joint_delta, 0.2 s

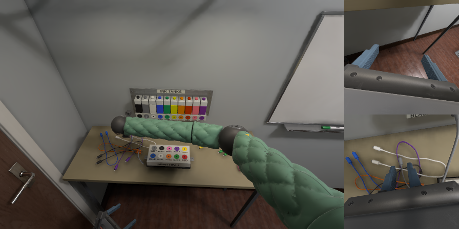R joints 62 1 -90 78 29 -76 78, 800 285 963, 56 6 -83, 11 -99 1, 26. L joints -38 29 -7 121 -129 22 -39, 415 240 811, 71 -49 -50, -57 -82 0, 100. Torso joints 905. Base. Camera 144 10 1673, 76 3 -65, 4 -100 0

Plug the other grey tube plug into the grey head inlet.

R486493483476477539502500 L500500500501500500500500 B500500500
